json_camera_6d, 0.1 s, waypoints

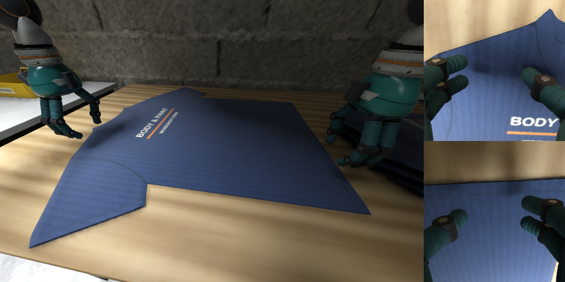R 271 15 298, 0 79 61, -15 61 -78, 54, tips 0 -36 145, 12 35 146, -12 35 146. L -341 -42 379, 0 79 61, 16 -60 78, 54, tips 0 36 146, 12 -35 147, -12 -35 147. Base. Head 5 38. Camera 254, 0 -79 -61
{"right": {"position": [0.271, 0.015, 0.298], "rotation": [0.988, 0.097, -0.117, -0.152, 0.607, -0.780], "gripper": 0.054, "thumb": [0.000, -0.036, 0.145], "index": [0.012, 0.035, 0.146], "middle": [-0.012, 0.035, 0.146]}, "left": {"position": [-0.341, -0.042, 0.379], "rotation": [-0.987, -0.098, 0.126, 0.160, -0.601, 0.783], "gripper": 0.054, "thumb": [0.000, 0.036, 0.146], "index": [0.012, -0.035, 0.147], "middle": [-0.012, -0.035, 0.147]}, "base": [0.000, 0.000, 0.000], "head": [0.085, 0.662]}

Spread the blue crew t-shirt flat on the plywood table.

{"right": {"position": [0.271, 0.028, 0.307], "rotation": [0.987, 0.102, -0.123, -0.159, 0.606, -0.779], "gripper": 0.055, "thumb": [0.000, -0.037, 0.145], "index": [0.012, 0.035, 0.146], "middle": [-0.012, 0.035, 0.146]}, "left": {"position": [-0.340, -0.029, 0.389], "rotation": [-0.986, -0.106, 0.129, 0.166, -0.602, 0.781], "gripper": 0.054, "thumb": [0.000, 0.036, 0.146], "index": [0.012, -0.034, 0.146], "middle": [-0.012, -0.034, 0.146]}, "base": [0.000, 0.000, 0.000], "head": [0.082, 0.662]}
